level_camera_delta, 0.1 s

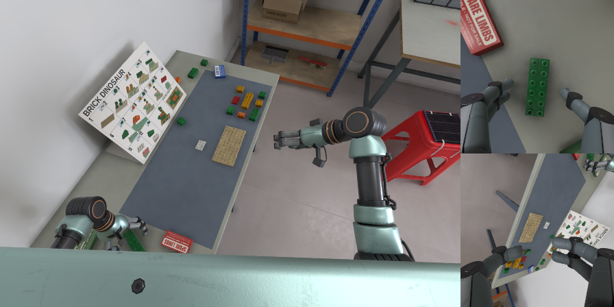R 162 589 368, -59 77 24, -81 -56 -20, 40, tips 0 -29 129, 12 28 131, -12 28 131. L -341 824 131, 17 97 -17, -71 0 -70, 77, tips 0 46 146, 12 -44 147, -12 -52 146. Base. Head 2 60. Camera 852, 0 87 50, 100 0 0

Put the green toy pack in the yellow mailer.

R500500500t500500500i500500500m500501499 L492471500500501500497t500500500i500500500m500506501 B500500500
